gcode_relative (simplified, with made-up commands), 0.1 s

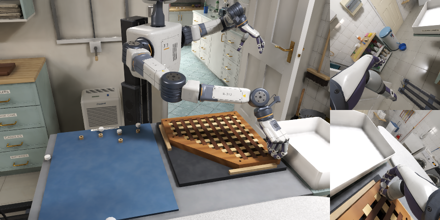R 777 -237 61, 0 -1 -100, 94 -34 0, 13, tips 16 33 124, 24 62 125, 6 61 124, -11 43 56, -22 41 51. L 451 299 279, 1 0 -100, -96 -30 0, 96, tips 15 12 123, 21 -106 124, 4 -106 125, -13 -107 122, -28 -104 102. Base. Camera 921 -1163 700, -51 72 -48, 81 58 1

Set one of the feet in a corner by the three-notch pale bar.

T1 G91 G1 X0.0 Y0.0 Z0.0 A0.0 B0.0 C0.0 S11.3
T1 M100 (thumb) -0.1 -5.1 1.1
T1 M100 (index) 0.0 3.0 1.0
T1 M100 (middle) -0.2 3.1 1.1
